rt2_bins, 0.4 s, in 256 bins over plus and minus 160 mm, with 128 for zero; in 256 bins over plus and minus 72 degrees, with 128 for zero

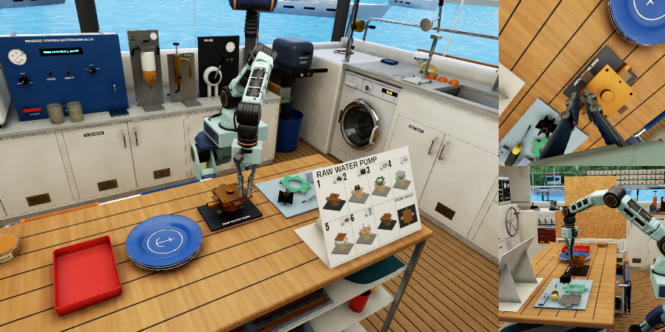R 580 -217 113, 1 -1 -100, -53 -85 0, 13. Base. Camera 1385 -662 745, -75 43 -50, 47 88 5

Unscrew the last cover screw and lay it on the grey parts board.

0 128 128 128 128 129 128 255 128 128 128
